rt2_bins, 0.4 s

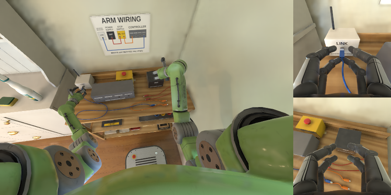R 617 -170 216, 65 17 -74, 26 -97 0, 27, tips 19 -21 146, 18 22 147, -18 22 147, -18 -21 147. L 680 475 68, 95 0 -31, -1 -100 -3, 28, tips 18 23 147, 18 -22 147, -18 -9 147, -18 9 147. Base. Camera 102 -9 739, 53 -8 -85, -14 -99 0

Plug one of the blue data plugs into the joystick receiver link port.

0 128 128 128 128 128 128 200 128 128 128 128 128 128 128 128 128 128 128 128 134 128 126 129 128 128 197 128 128 128 128 128 128 128 128 128 128 128 128 128 128 128
